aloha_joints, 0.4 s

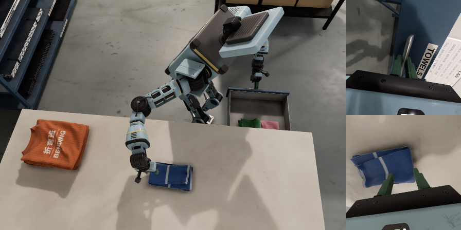R joints 131 126 -97 77 -87 90 -167, 113 -767 899, 19 11 -98, -86 -45 -22, 52. L joints 56 63 -94 103 44 25 84, 346 190 684, 46 -83 -33, 16 -29 94, 12. Torso joints 409. Base. Camera 480 -1023 2418, -28 36 -89, 83 56 -3
[0.972, 1.106, -1.647, 1.805, 0.770, 0.442, 1.474, 0.11, 2.294, 2.207, -1.694, 1.339, -1.522, 1.579, -2.909, 0.48, 0.409, 0.000, 0.000, 0.000]

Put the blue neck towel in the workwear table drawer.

[0.974, 1.109, -1.646, 1.809, 0.771, 0.440, 1.475, 0.06, 2.317, 2.235, -1.775, 1.343, -1.526, 1.506, -2.900, 0.48, 0.408, 0.000, 0.000, 0.000]
